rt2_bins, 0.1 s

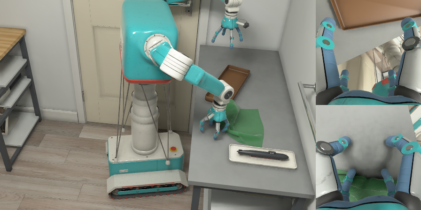R 254 -501 19, -8 0 -100, 5 100 0, 80, tips 0 -46 123, 47 0 123, 0 47 123, -47 0 124. L 413 -69 235, 0 0 -100, 0 -100 0, 126, tips 0 73 123, 73 0 123, 0 -73 123, -73 0 123. Base. Camera -180 -1727 1114, 12 79 -60, 99 -13 2

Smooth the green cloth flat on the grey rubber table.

0 132 129 128 128 128 127 92 128 128 128 128 128 128 128 128 128 128 128 128 128 128 128 128 128 128 0 128 128 128 128 128 128 128 128 128 128 128 128 128 128 128
